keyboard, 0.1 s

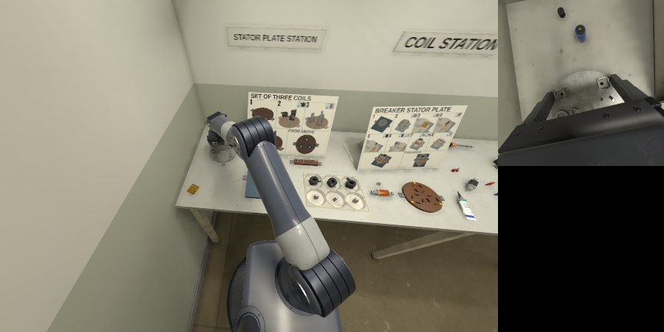R -146 658 659, -4 93 36, 99 0 10, 110. Base. Head 6 53. Camera 1531, 0 80 61, 100 0 0

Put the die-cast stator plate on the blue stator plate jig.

> f1 x40
